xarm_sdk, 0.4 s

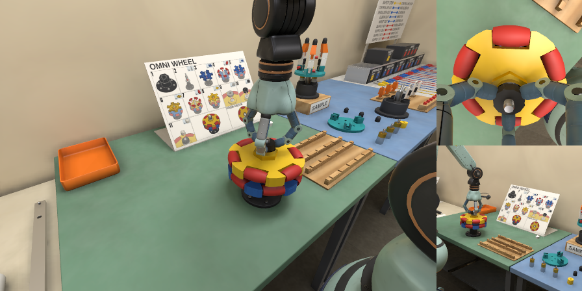R 246 -100 135, 0 1 -100, -99 16 0, 31, tips 0 -24 132, 21 11 132, -20 11 132. Base. Camera 41 247 376, 61 -60 -51, -71 -71 -2
arm.set_servo_cartesian([246.0, -100.0, 135.2, 180.0, 0.3, -99.5])
arm.set_gripper_position(186)
arm.move_thumb(0.0, -24.2, 132.4)
arm.move_index(20.8, 10.8, 132.0)
arm.move_middle(-20.4, 10.7, 132.0)
base.move(0.0, 0.0, 0.0)

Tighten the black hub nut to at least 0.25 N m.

arm.set_servo_cartesian([246.1, -100.4, 136.9, 180.0, 0.4, -99.5])
arm.set_gripper_position(240)
arm.move_thumb(0.0, -29.8, 132.7)
arm.move_index(25.5, 13.5, 131.6)
arm.move_middle(-24.5, 13.6, 131.8)
